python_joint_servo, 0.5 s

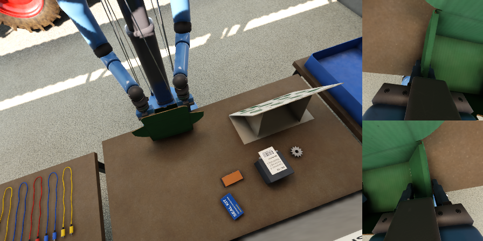R joints -19 -12 95 -7 -58 25, 431 -119 838, 43 4 -90, -5 -100 -7, 50. L joints -23 -9 91 -9 -59 23, 434 100 824, 41 -2 -91, -6 -100 0, 13. Torso joints 811. Base. Camera 912 1 1717, -45 5 -89, 31 94 -11
right.servo_j([-0.325, -0.214, 1.666, -0.114, -1.016, 0.432])
right.gripper.move(0.050)
left.servo_j([-0.400, -0.160, 1.583, -0.165, -1.034, 0.398])
left.gripper.move(0.013)
torso.move(0.811)
base.move(0.000, 0.000, 0.000)

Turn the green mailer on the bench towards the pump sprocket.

right.servo_j([-0.321, -0.204, 1.647, -0.166, -1.035, 0.441])
right.gripper.move(0.010)
left.servo_j([-0.401, -0.158, 1.545, -0.173, -0.982, 0.413])
left.gripper.move(0.004)
torso.move(0.810)
